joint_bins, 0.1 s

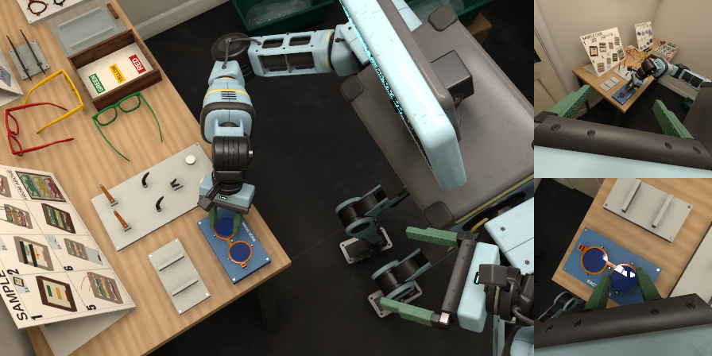R joints 102 39 -67 114 -111 82 22, 525 -102 47, 28 31 -91, 75 -66 1, 45. L joints 108 54 0 138 107 -94 32, 337 213 398, 59 -68 -42, -77 -63 -6, 110. Torso joints 320. Base. Camera 592 323 1122, -17 -41 -90, -90 43 -2

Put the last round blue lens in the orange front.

127 128 128 128 126 128 130 98 128 128 128 128 128 128 128 255 128 128 128 128
